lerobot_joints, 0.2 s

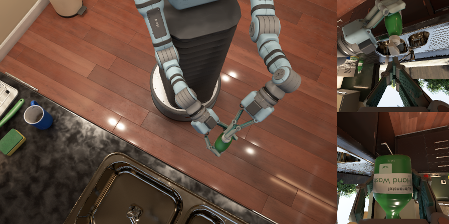R joints 35 -6 84 23 -65 -28, 624 -78 119, 75 43 -50, -50 86 0, 75. L joints 76 -15 41 36 -82 -47, 613 -84 269, 31 -73 -61, 92 39 0, 0. Torso joints 401. Camera 778 -322 1141, -31 8 -95, 28 96 -1
{"right_j1.pos": 34.7, "right_j2.pos": -5.6, "right_j3.pos": 83.9, "right_j4.pos": 22.7, "right_j5.pos": -65.0, "right_j6.pos": -28.5, "right_grip.pos": 63, "left_j1.pos": 75.9, "left_j2.pos": -15.1, "left_j3.pos": 40.5, "left_j4.pos": 36.3, "left_j5.pos": -82.1, "left_j6.pos": -47.1, "left_grip.pos": 0, "t1.pos": 401.1}

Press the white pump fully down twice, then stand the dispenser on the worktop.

{"right_j1.pos": 34.6, "right_j2.pos": -5.7, "right_j3.pos": 84.2, "right_j4.pos": 22.6, "right_j5.pos": -65.2, "right_j6.pos": -28.4, "right_grip.pos": 55, "left_j1.pos": 72.7, "left_j2.pos": -15.2, "left_j3.pos": 42.0, "left_j4.pos": 35.7, "left_j5.pos": -81.0, "left_j6.pos": -48.4, "left_grip.pos": 0, "t1.pos": 401.2}
